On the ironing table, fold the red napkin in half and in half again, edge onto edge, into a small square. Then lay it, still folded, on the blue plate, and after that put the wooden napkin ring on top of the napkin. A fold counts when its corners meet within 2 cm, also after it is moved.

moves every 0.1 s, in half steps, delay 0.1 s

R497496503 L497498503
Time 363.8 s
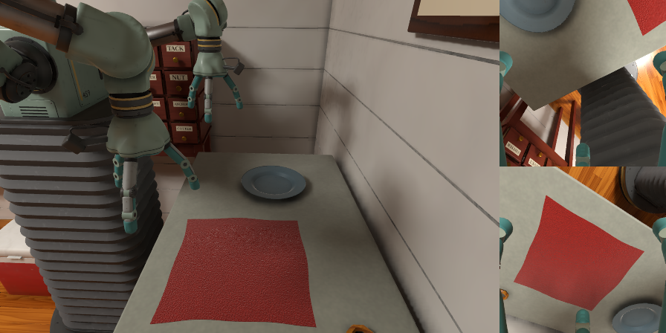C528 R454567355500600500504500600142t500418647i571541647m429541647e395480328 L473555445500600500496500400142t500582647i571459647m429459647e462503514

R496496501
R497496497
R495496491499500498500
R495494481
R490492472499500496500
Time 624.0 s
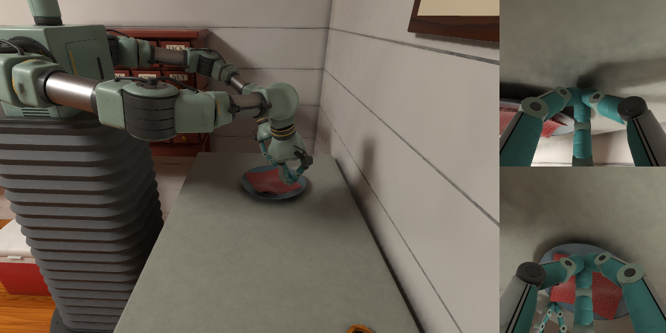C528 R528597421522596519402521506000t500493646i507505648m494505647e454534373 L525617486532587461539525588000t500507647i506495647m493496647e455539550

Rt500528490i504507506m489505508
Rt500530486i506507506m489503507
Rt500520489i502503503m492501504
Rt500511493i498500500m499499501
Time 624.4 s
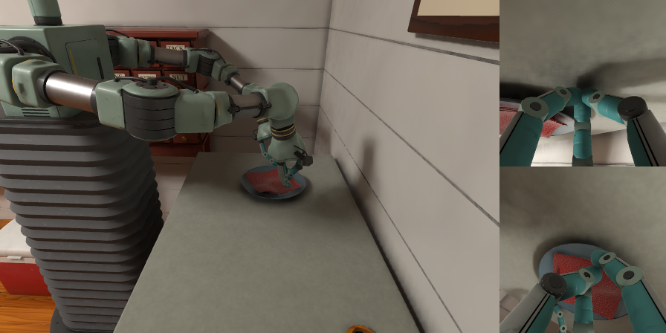C528 R528597421522596519402521506021t500519637i513513654m484510654e454534373 L525617486532587461539525588000t500507647i506495647m493496647e455539550

Rt500506497i500500501m504498499
Rt500499502i498498497m506497496 Lm505503497
Rt500489508i498495486m507496485 Lt500497498
Rt500479512i500495467m502499468
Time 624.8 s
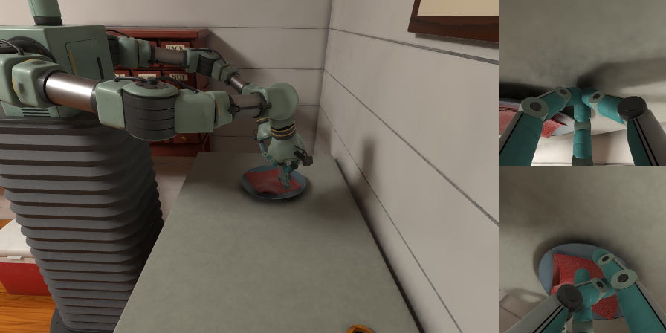C528 R528597421522596519402521506028t500529632i513514655m485508654e454534373 L525617486532587461539525588000t500507647i506495647m493496647e455539550

Rt500476511i507499459m495503460
Rt500483508i509503468m492506469 Lt500496498m506502497
Rt500487507
Rt500492504i503503497m497503497
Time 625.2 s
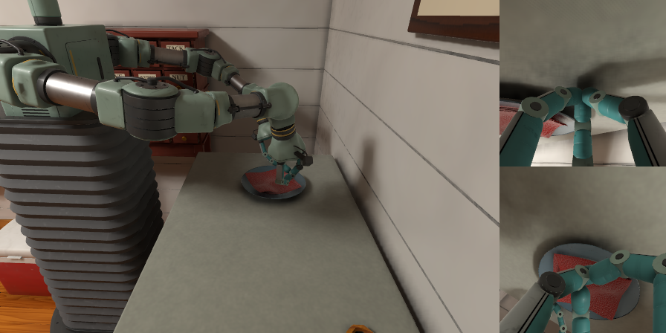C528 R528597421522596519402521506011t500508643i514508615m486507615e454534373 L525617486532587461539525588000t500507647i506496647m493496647e455539550

Rt500495503i501501498m499500498
R497498495t500496502i500500498 L498496499
R500498475497504497500 L498488501504504499500
R503500449494508491500m500500499 L499478504510510499500
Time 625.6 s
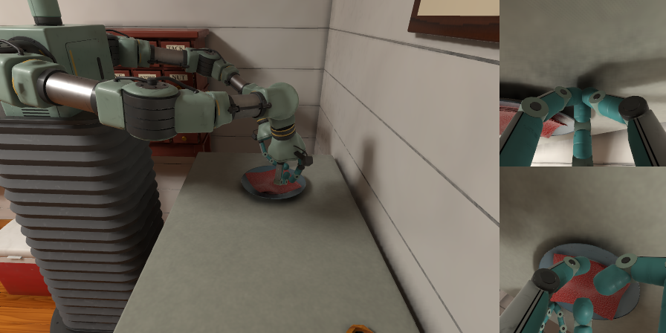C528 R528597421522596519402521506010t500500647i517510609m483510609e454534373 L525617486532587461539525588000t500507647i506496647m493496647e455539550

R509500417490514486500 L498460509518518497500
R512502391489518482500 L497446513524524498500m505502497
R515504372486520479500 L494436518527528499500
R515504363486522477500 L491436521529532499500
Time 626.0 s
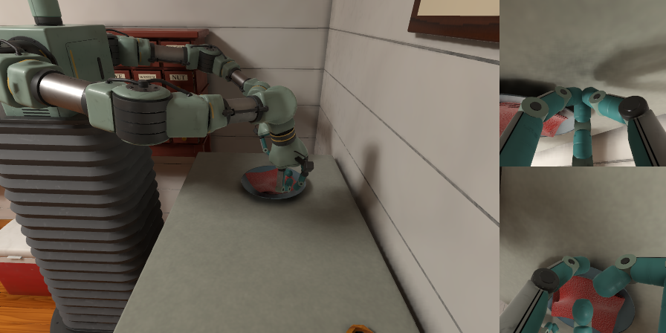C528 R529598410529595513405528511010t500500647i517510608m484509608e451534366 L525612488529589466547518587000t500507647i506496647m493496647e456534549

R517504363485522475500 L491448521529534500500
R519504362485524475500 L492458517529534500500
R519504362483524476500 L493468514529534500500
R518504360483524476500 L492470515529534500500
